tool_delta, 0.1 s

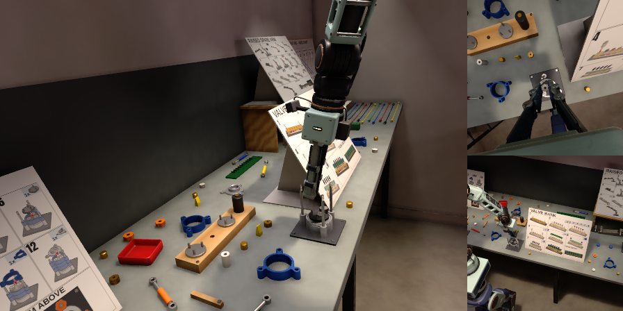R 141 303 632, -18 98 11, 51 -1 86, 16. Base. Camera 411, -4 31 95, 99 12 0

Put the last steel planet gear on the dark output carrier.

R500499503501500500484 B500500500
